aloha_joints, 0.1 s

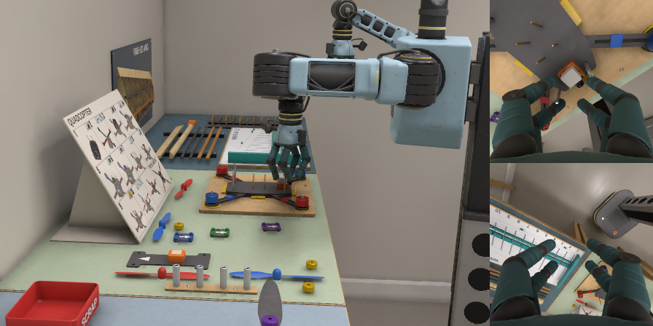R joints 118 98 -92 120 -80 114 70, 326 -424 254, 0 0 -100, -70 71 0, 42, tips 19 -29 131, 19 29 131, -19 29 131, -19 -29 131. L joints 92 17 -103 105 -91 79 -30, 375 -3 64, -2 3 -100, -48 -88 -2, 40, tips 19 28 131, 19 -28 131, -19 -16 128, -19 17 128. Torso joints 723. Base. Camera 9 1534 509, 29 -92 -26, -95 -31 2
[1.599, 0.290, -1.799, 1.836, -1.590, 1.378, -0.523, 0.36, 0.019, 0.028, 0.131, 0.019, -0.028, 0.131, -0.019, -0.016, 0.128, -0.019, 0.017, 0.128, 2.064, 1.712, -1.602, 2.103, -1.390, 1.994, 1.223, 0.38, 0.019, -0.029, 0.131, 0.019, 0.029, 0.131, -0.019, 0.029, 0.131, -0.019, -0.029, 0.131, 0.723, 0.000, 0.000, 0.000]

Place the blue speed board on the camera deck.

[1.611, 0.294, -1.788, 1.841, -1.576, 1.391, -0.525, 0.37, 0.019, 0.029, 0.131, 0.019, -0.029, 0.131, -0.019, -0.027, 0.130, -0.019, 0.026, 0.131, 2.065, 1.712, -1.602, 2.103, -1.390, 1.995, 1.224, 0.38, 0.019, -0.030, 0.131, 0.019, 0.029, 0.131, -0.019, 0.029, 0.131, -0.019, -0.029, 0.131, 0.723, 0.000, 0.000, 0.000]
